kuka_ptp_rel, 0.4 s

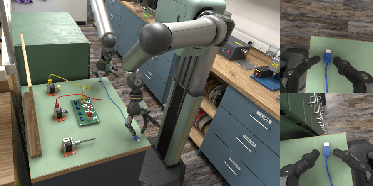R joints 96 18 -137 118 -72 -12 11, 369 -252 45, -1 -42 -91, -100 5 -1, 26, tips 0 -23 145, 23 103 129, 0 21 147, -23 103 129. L joints 95 18 -137 120 -72 -13 12, 358 252 45, 0 42 -91, 100 2 1, 24, tips 0 22 145, 23 -103 129, 0 -20 147, -23 -103 129. Torso joints 854. Base. Camera 769 858 755, -44 -70 -56, -89 44 15

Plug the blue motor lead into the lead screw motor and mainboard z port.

R: PTP_REL {A1 -2.84, A2 -0.61, A3 -0.47, A4 -3.81, A5 1.14, A6 -0.19, A7 0.12}
R: GRIP(25.6)
L: PTP_REL {A1 -2.47, A2 -1.23, A3 -1.17, A4 -3.31, A5 1.62, A6 -1.46, A7 -1.79}
L: GRIP(24.9)
SET_torso({t1 1.0})
